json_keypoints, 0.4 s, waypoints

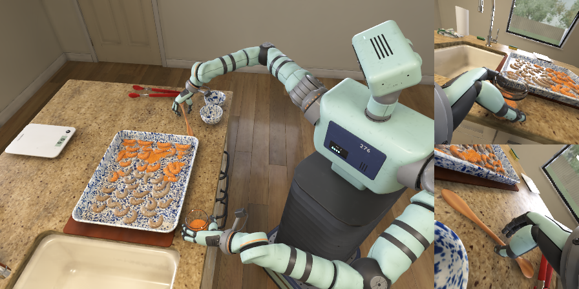R 333 -637 930, -1 0 -100, 94 -35 -1, 29, tips 13 19 104, 18 60 105, 4 60 105. L 589 -146 957, -23 -84 -50, -97 26 0, 73, tips 13 4 104, 18 -83 105, 3 -82 105. Camera 786 218 1720, -41 -56 -72, -80 60 -1
{"right": {"points": [334.6, -636.9, 1049.9, 310.5, -628.4, 930.1, 356.3, -645.5, 929.7], "thumb": [12.8, 18.7, 104.2], "index": [17.7, 60.0, 105.4], "middle": [3.5, 60.4, 105.2]}, "left": {"points": [616.5, -46.0, 1017.6, 544.2, -134.0, 957.5, 634.5, -158.4, 957.4], "thumb": [12.7, 3.6, 104.3], "index": [17.8, -82.6, 105.1], "middle": [3.5, -82.3, 105.2]}}

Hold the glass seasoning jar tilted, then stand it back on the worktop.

{"right": {"points": [335.3, -636.7, 1047.2, 311.1, -628.3, 927.5, 356.9, -645.3, 927.0], "thumb": [13.0, 19.1, 104.3], "index": [17.7, 60.1, 104.5], "middle": [3.5, 60.6, 105.3]}, "left": {"points": [615.5, -49.6, 1016.4, 543.6, -137.4, 955.5, 634.0, -161.8, 955.8], "thumb": [12.9, 3.9, 104.2], "index": [17.8, -82.7, 105.7], "middle": [3.5, -82.5, 105.2]}}
